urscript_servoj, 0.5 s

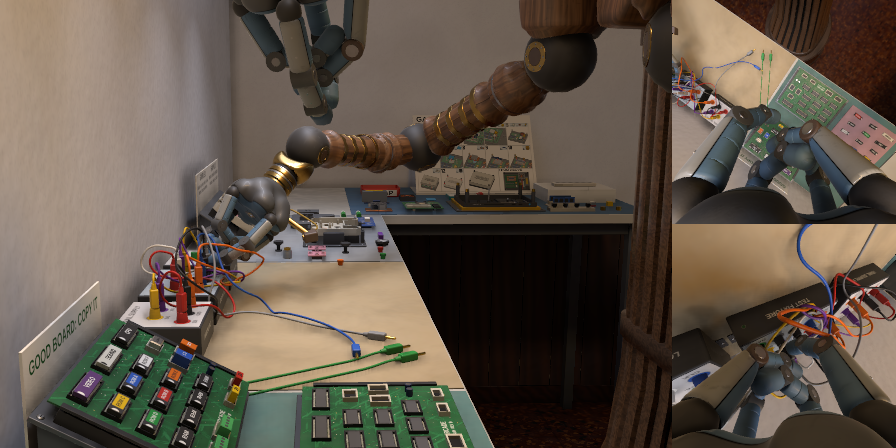R joints 67 65 -98 122 47 -50 22, 713 -148 78, 60 46 -65, 50 42 76, 0, tips 0 21 148, 12 6 175, 0 -25 105, -14 3 176. L joints 74 111 -81 104 134 -95 19, 543 364 364, -23 -30 -93, -95 26 15, 0, tips 0 -20 150, 20 0 179, 0 24 107, -20 0 179. Torso joints 300. Base. Camera 581 1174 383, -6 -98 -18, -100 6 0
servoj([1.1697, 1.1392, -1.7174, 2.1301, 0.8123, -0.8653, 0.3851]) # right
rq_move(255) # right
set_thumb([0.000, 0.021, 0.148]) # right
set_index([0.012, 0.006, 0.175]) # right
set_middle([0.000, -0.025, 0.105]) # right
set_ring([-0.014, 0.003, 0.176]) # right
servoj([1.2965, 1.9307, -1.4214, 1.8113, 2.3372, -1.6541, 0.3394]) # left
rq_move(255) # left
set_thumb([0.000, -0.020, 0.150]) # left
set_index([0.020, 0.000, 0.179]) # left
set_middle([0.000, 0.024, 0.107]) # left
set_ring([-0.020, 0.000, 0.179]) # left
set_torso([0.300])
set_base([0.000, 0.000, 0.0000])

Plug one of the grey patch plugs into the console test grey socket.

servoj([1.1657, 1.1372, -1.7205, 2.1255, 0.8116, -0.8665, 0.3847]) # right
set_thumb([0.000, 0.026, 0.141]) # right
set_index([0.022, 0.003, 0.177]) # right
set_middle([0.000, -0.026, 0.113]) # right
set_ring([-0.023, 0.001, 0.177]) # right
servoj([1.2986, 1.9316, -1.4197, 1.8135, 2.3380, -1.6539, 0.3400]) # left
set_thumb([0.000, -0.026, 0.141]) # left
set_index([0.020, 0.000, 0.178]) # left
set_middle([0.000, 0.025, 0.114]) # left
set_base([0.000, 0.000, -0.0002])
